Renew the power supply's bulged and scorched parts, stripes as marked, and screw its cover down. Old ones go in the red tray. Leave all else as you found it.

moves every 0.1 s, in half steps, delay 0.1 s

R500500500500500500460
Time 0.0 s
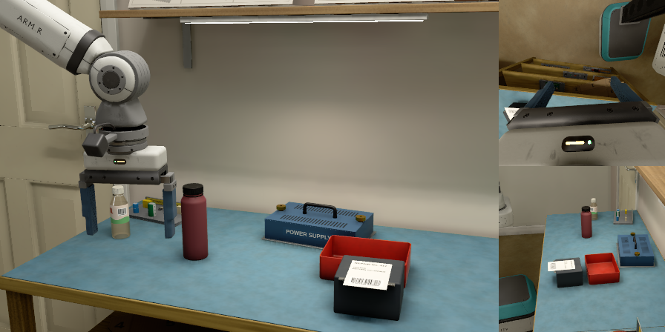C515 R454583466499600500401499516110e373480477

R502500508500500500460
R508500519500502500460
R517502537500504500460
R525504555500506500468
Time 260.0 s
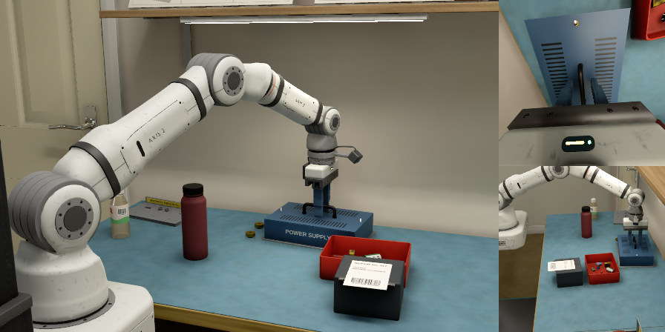C515 R544625610500600500454500411034e484533546

R498458501
R489454499500498500500
R469466501500490500500
R444486502498484501500
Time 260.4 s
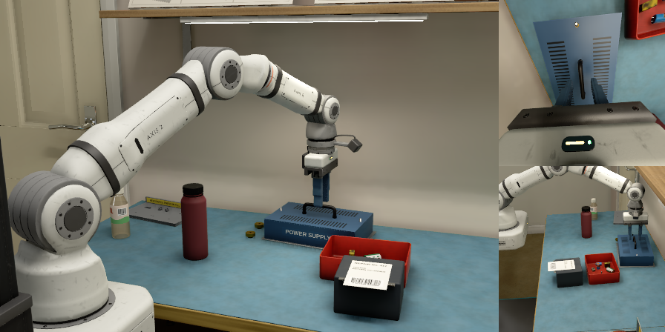C515 R543617610500600500455500411034e483529544

R418496504498476501500
R397498504500470500500
R382498504500468500500
R380502505501466502500
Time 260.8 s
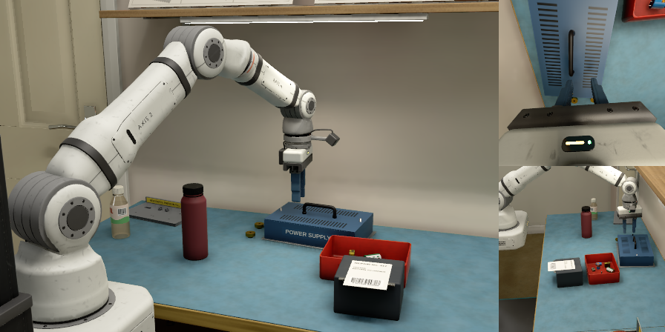C515 R526615610500600500471500404034e473518544

R397516506501470502500
R418532504500476500500
R446554502500484500500
R471566500500492500500
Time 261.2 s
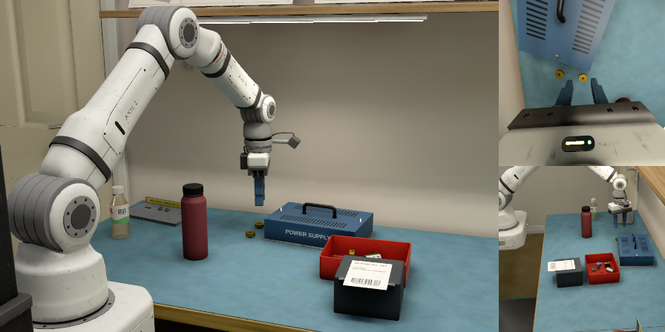C515 R504619611500600500493500400034e462511544

R490558501
R496540501
R500518500501500502500
hold
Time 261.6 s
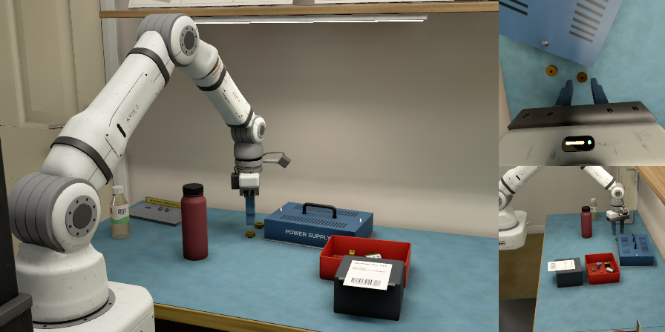C515 R500631612501600500497500400034e462515548

hold
hold
R500506500500504500500
R498516499500508500500
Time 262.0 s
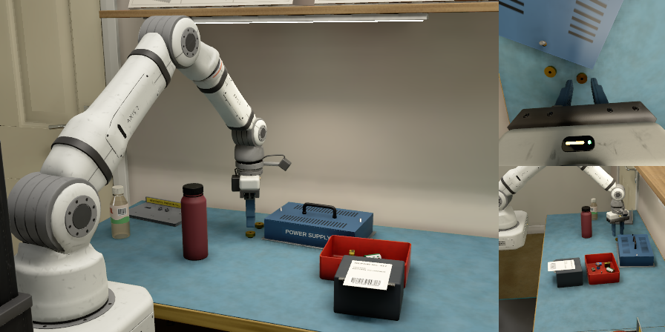C515 R500631612500600500497500400034e463515548

R498526501500510500500
R498532501500510500500
R500528500
R500520500500502500500
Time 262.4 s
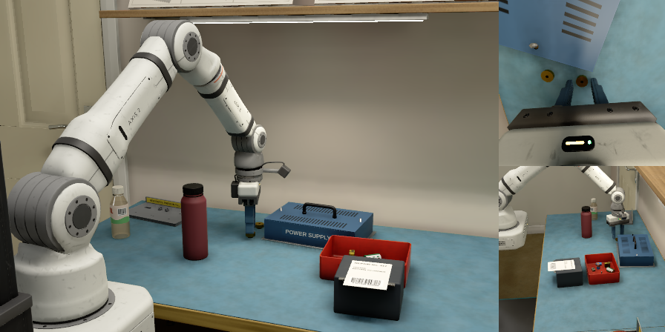C515 R500637612500600500490500401034e464518550

R500510500
hold
hold
R499500498500500500466
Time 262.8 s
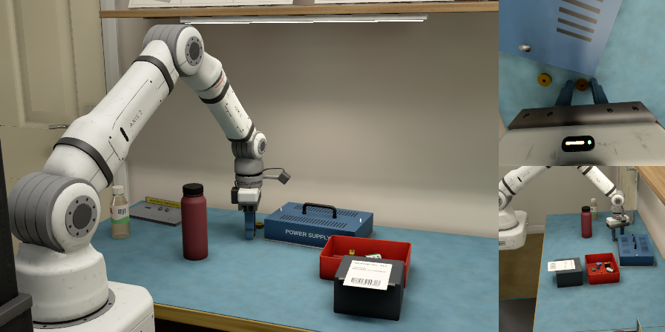C515 R499639612500600500489500401034e464519551

hold
hold
hold
hold
hold
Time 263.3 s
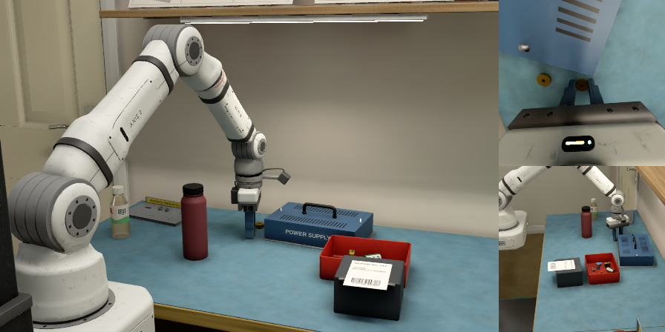C515 R499640611500600500489500401023e464519551

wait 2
R500486500
R500470500
R500448500
R502430499
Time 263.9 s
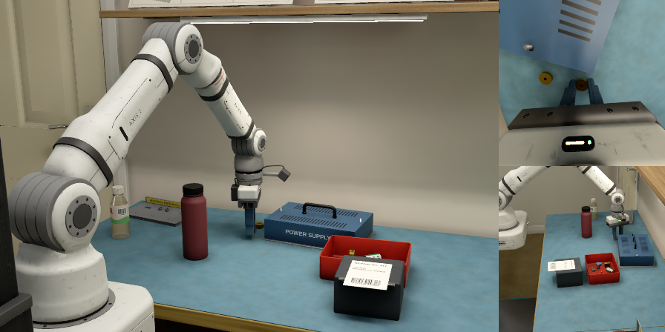C515 R499637612500600500489500401023e464518550

R508414498500498500500
R519408494500496500500
R543422491500490500500
R567446486498484501500
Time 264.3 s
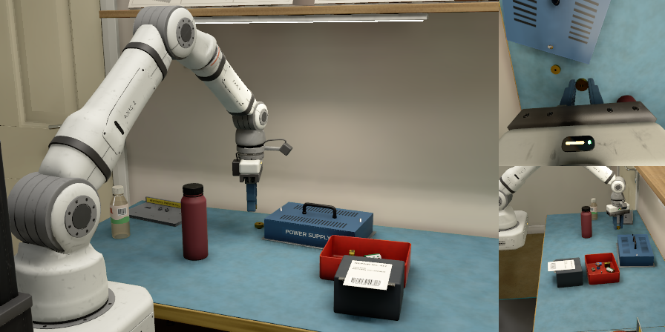C515 R502619611500600500490500400023e461510544

R591474483498480501500
R606490478499476498500
R614498476499474498500
R614500476500474500500
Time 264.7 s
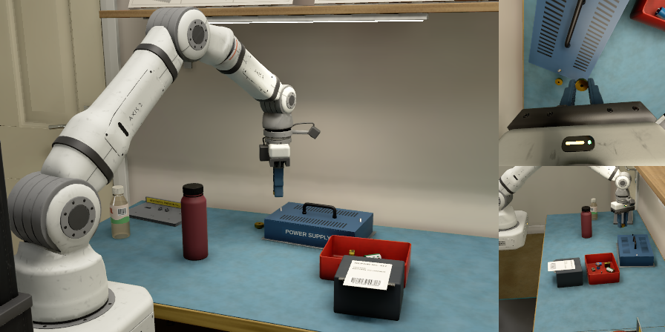C515 R520612607500600499505499400023e469512541

R615500478500474500500
R612500477501476498500
R608500478501476498500
R600500478499476498500
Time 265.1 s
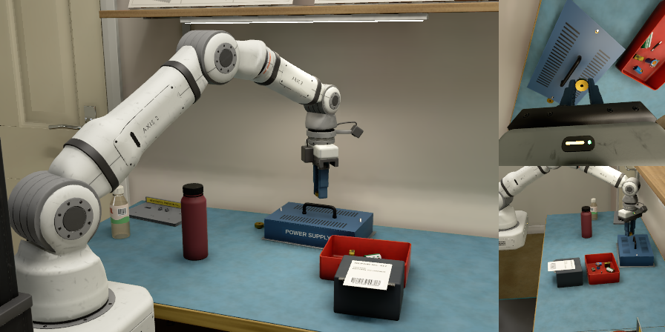C515 R545612602500600500525500403023e483524540

R583502483500482500500
R561504488500486500500
R535510491
R516516497499496498500
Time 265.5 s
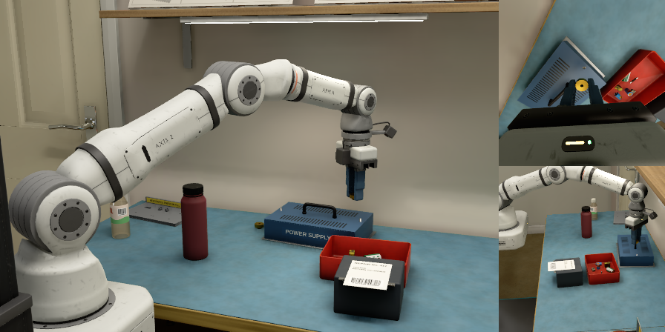C515 R563612599499600500539500408023e494538539

R506512500
hold
hold
hold
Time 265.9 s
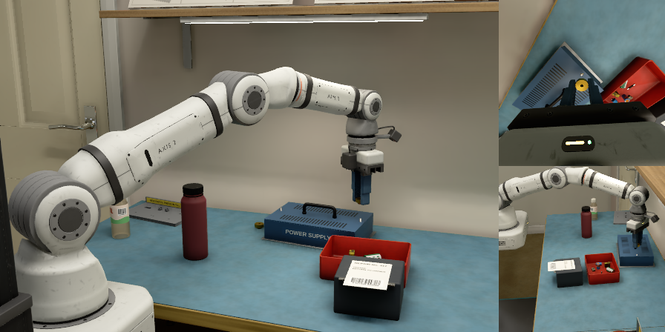C515 R566615598500600499540499408023e495541540

R500512500
R500526500
R502536499
R502536501
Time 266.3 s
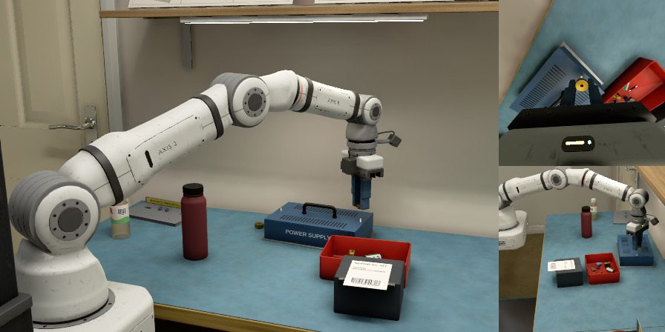C515 R566619598500600499540499408023e495542540

R500528500
R500518500
R500512500
R500510500
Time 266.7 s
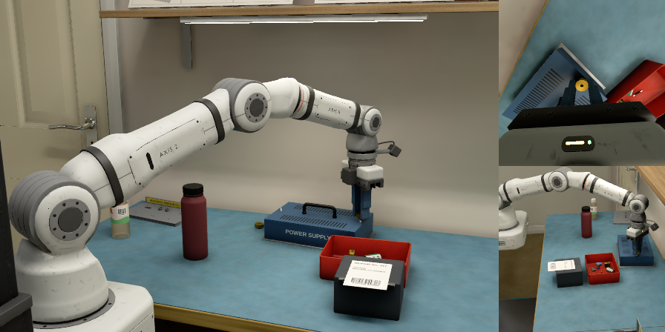C515 R566624598500600499540499408023e496545540

R500506500
hold
hold
R499502498500546500500
R499502498502592499500
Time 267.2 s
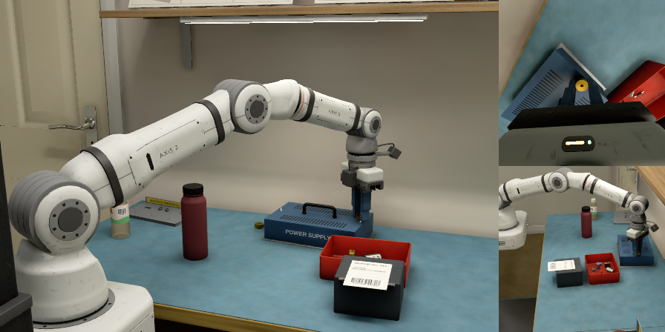C515 R566625599500600500540500408023e496546541

R499502498500606500500
R500502500501608502500
R500502500502610501500
R500502500502610499500
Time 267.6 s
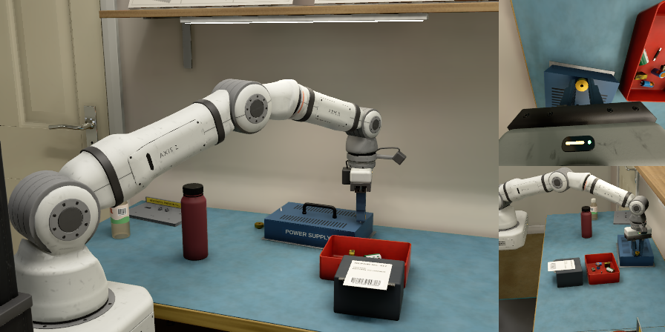C515 R566625598500600500468500405023e496546541

R500502500500608500500
R500502500500608500500
R500502500500608500500
R500502500502608501500
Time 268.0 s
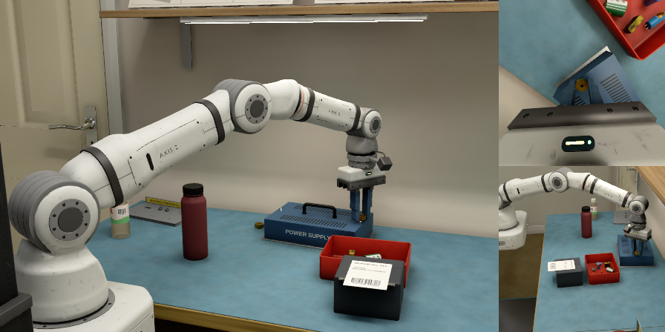C515 R566625598500600500409500459022e496546541

R500502500502608499500
R500502500500608500500
R500502500501608502500
R500502500502610501500
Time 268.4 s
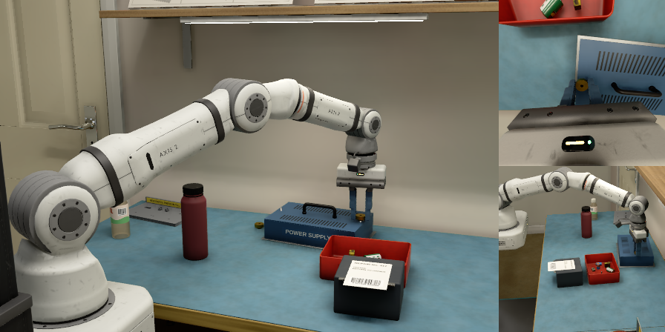C515 R566625598500600500408500539022e496545541

R500502500502610499500
R502502499500608500500
R502502499502608501500
R502502499502608501500
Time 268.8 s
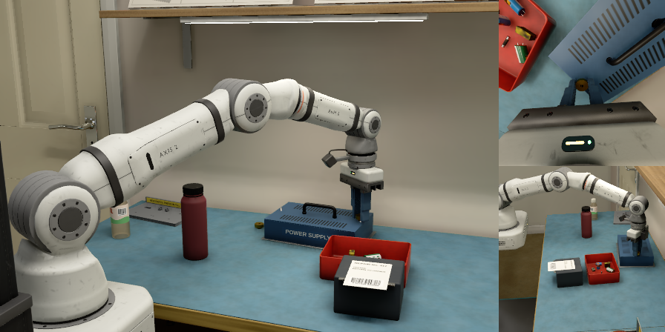C515 R566625598500600499466501594022e496546541

R502502499502608499500
R502502499502608499500
R502502499502610499500
R502502499502610499500
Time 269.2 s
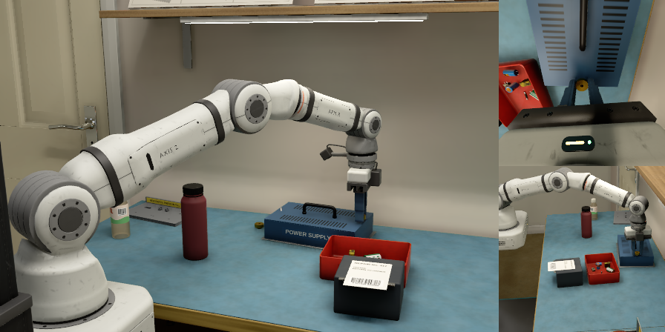C515 R566625599500600500545500589022e496546541

R502502499502608499500
R502502499502608499500
R501502498502608499500
R501502498500608500500
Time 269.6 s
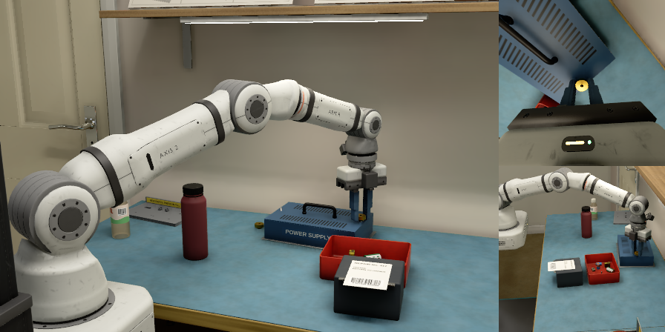C515 R566625599500600500596500528022e496546541

R499502498500608500500
R499502498500602500512
R499502498500564500500
R499502498500522500500
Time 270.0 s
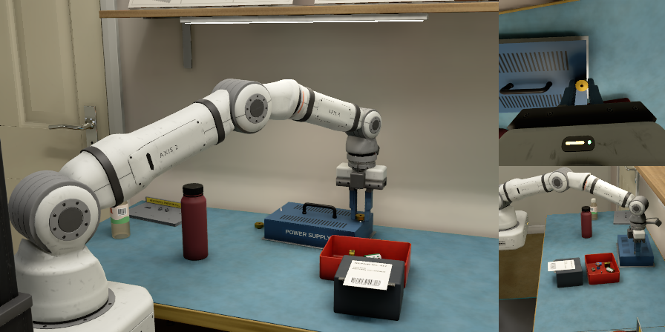C515 R566625599500600500587500451022e496546541

hold
R500498500500492500500
R500498500500454500500
R500500500500414500500
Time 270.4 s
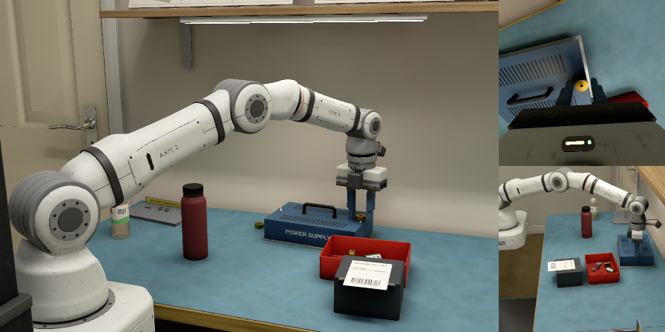C515 R566626598500600499583500444034e496546541

R500500500500394500500
R500500500500392500500
R500498500500392500500
R500498500500390500500
